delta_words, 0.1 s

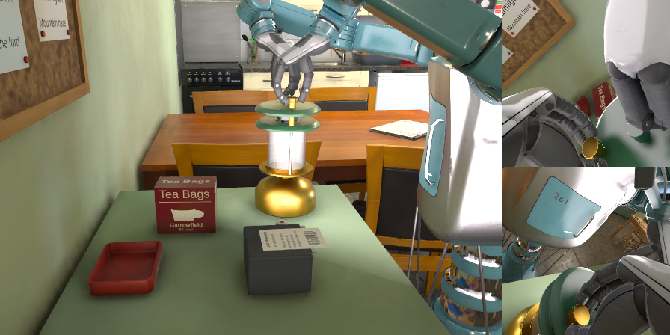R 80 153 1053, 0 100 0, 58 0 -81, 27, tips 15 26 124, 24 68 126, 7 68 126. L 94 154 936, 0 100 -1, 93 0 36, 27, tips 15 -26 124, 24 -68 126, 6 -68 125. Base. Camera 441, 0 32 95, 100 0 0

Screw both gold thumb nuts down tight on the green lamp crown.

R up 1 near 1 tipaway 1 ccw 10 close 1t500500500i500499500m500500500 L up 1 ccw 10 close 1t500500500i500500500m500501500 B500500500
